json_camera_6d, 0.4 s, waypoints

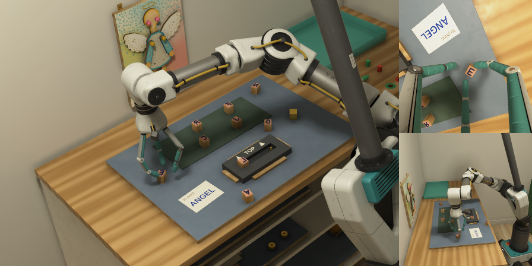R -98 97 1856, 19 79 58, -93 -4 36, 43, tips 0 -28 200, 25 14 199, -24 14 199. Base. Camera 1279, -9 -78 -62
{"arm": {"position": [-0.098, 0.097, 1.856], "rotation": [-0.310, 0.608, -0.730, -0.932, -0.044, 0.359], "gripper": 0.043, "thumb": [0.000, -0.028, 0.200], "index": [0.025, 0.014, 0.199], "middle": [-0.024, 0.014, 0.199]}, "base": [0.000, 0.000, 0.000]}

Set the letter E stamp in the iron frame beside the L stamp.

{"arm": {"position": [-0.094, 0.111, 1.869], "rotation": [-0.281, 0.611, -0.740, -0.941, -0.024, 0.337], "gripper": 0.030, "thumb": [0.000, -0.019, 0.200], "index": [0.018, 0.010, 0.199], "middle": [-0.017, 0.010, 0.199]}, "base": [0.000, 0.000, 0.000]}
